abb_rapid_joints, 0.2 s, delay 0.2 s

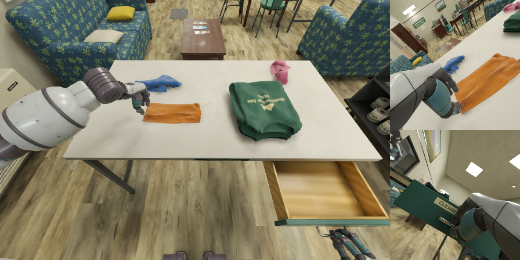R joints 37 79 -119 99 -92 -106 160, 194 -537 705, 80 3 -59, 59 1 81, 3, tips 21 48 153, 30 71 154, 5 71 155. L joints 62 56 -48 117 38 -69 45, 692 238 894, 3 -1 -100, -99 13 -3, 30, tips 21 -32 153, 30 -83 154, 6 -83 154. Torso joints 473. Base. Head 0 55. Camera 193 0 1423, 57 0 -82, 0 -100 0
T_ROB_R: MoveAbsJ [36.5,79.0,-118.7,99.3,-92.2,-106.4,160.3], vmax, fine, tool0;
T_ROB_R: g_MoveTo 2.9;
T_ROB_R: Set_thumb [21.4,47.6,152.9];
T_ROB_R: Set_index [29.5,70.7,154.5];
T_ROB_R: Set_middle [5.5,71.0,154.6];
T_ROB_L: MoveAbsJ [62.5,55.6,-48.3,117.4,38.4,-69.5,45.0], vmax, fine, tool0;
T_ROB_L: g_MoveTo 30.4;
T_ROB_L: Set_thumb [21.4,-32.3,153.3];
T_ROB_L: Set_index [30.0,-82.9,154.2];
T_ROB_L: Set_middle [5.6,-83.4,154.4];
Set_torso [472.9];
Set_base [0.0,0.0,0.0];
Set_head [0.0,55.0];

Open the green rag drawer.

T_ROB_R: MoveAbsJ [34.3,80.2,-117.6,100.6,-92.5,-105.0,160.2], vmax, fine, tool0;
T_ROB_R: g_MoveTo 0.0;
T_ROB_R: Set_thumb [23.7,70.2,144.1];
T_ROB_R: Set_index [29.1,54.0,147.7];
T_ROB_R: Set_middle [6.1,61.9,150.5];
T_ROB_L: MoveAbsJ [62.4,55.7,-48.3,117.5,38.4,-69.4,45.0], vmax, fine, tool0;
T_ROB_L: g_MoveTo 30.3;
T_ROB_L: Set_thumb [21.4,-32.5,153.3];
T_ROB_L: Set_index [29.9,-83.0,154.1];
T_ROB_L: Set_middle [5.5,-84.1,154.6];
Set_base [0.1,0.0,0.0];
Set_head [0.0,54.9];
